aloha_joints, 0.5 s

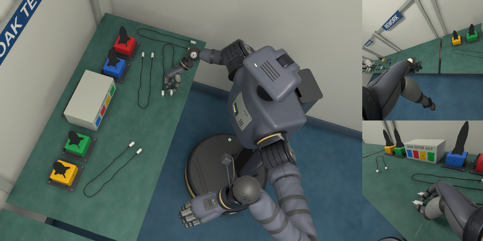R joints -39 14 36 114 78 -56 -9, 295 -361 30, 20 62 -76, 95 -32 -1, 0, tips 17 36 122, 16 56 123, 7 44 64, -10 41 57, -22 41 52. L joints 144 74 -96 117 99 -98 44, 402 325 532, 0 0 -100, -100 0 0, 96, tips 15 12 123, 21 -106 124, 4 -106 125, -13 -107 122, -28 -104 102. Torso joints 763. Base. Camera 566 474 1635, -16 -37 -91, -96 27 5
[2.517, 1.295, -1.668, 2.048, 1.732, -1.703, 0.761, 1.00, 0.015, 0.012, 0.123, 0.021, -0.106, 0.124, 0.004, -0.106, 0.125, -0.013, -0.107, 0.122, -0.028, -0.104, 0.102, -0.689, 0.243, 0.637, 1.982, 1.354, -0.971, -0.162, 0.00, 0.017, 0.036, 0.122, 0.016, 0.056, 0.123, 0.007, 0.044, 0.064, -0.010, 0.041, 0.057, -0.022, 0.041, 0.052, 0.763, 0.000, 0.000, 0.000]

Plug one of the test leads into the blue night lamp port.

[2.518, 1.299, -1.667, 2.049, 1.732, -1.704, 0.759, 1.00, 0.015, 0.012, 0.123, 0.021, -0.106, 0.124, 0.004, -0.106, 0.125, -0.013, -0.107, 0.122, -0.028, -0.104, 0.102, -0.567, 0.324, 0.682, 2.041, 1.071, -1.052, 0.466, 0.00, 0.018, 0.047, 0.120, 0.018, 0.045, 0.120, 0.006, 0.045, 0.063, -0.010, 0.044, 0.055, -0.021, 0.042, 0.051, 0.763, 0.000, 0.000, 0.000]
